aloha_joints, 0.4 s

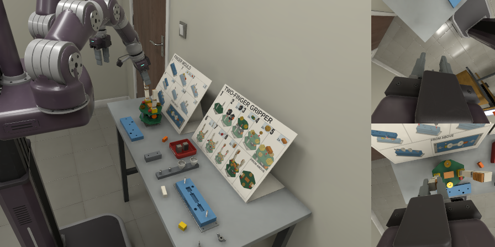R joints -55 61 18 50 -22 43 70, 436 250 206, 31 0 -95, 0 -100 0, 21. L joints 47 22 12 129 1 17 -101, 263 403 273, 1 0 -100, -80 -60 -1, 38. Torso joints 883. Base. Camera 73 -864 715, 40 74 -54, 90 -44 6
[0.813, 0.389, 0.202, 2.250, 0.010, 0.289, -1.754, 0.41, -0.961, 1.061, 0.306, 0.880, -0.388, 0.746, 1.225, 0.22, 0.883, 0.000, 0.000, 0.000]

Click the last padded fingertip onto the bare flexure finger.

[0.813, 0.390, 0.201, 2.247, 0.010, 0.292, -1.754, 0.41, -0.959, 1.090, 0.306, 0.865, -0.391, 0.741, 1.226, 0.00, 0.882, 0.000, 0.000, 0.000]
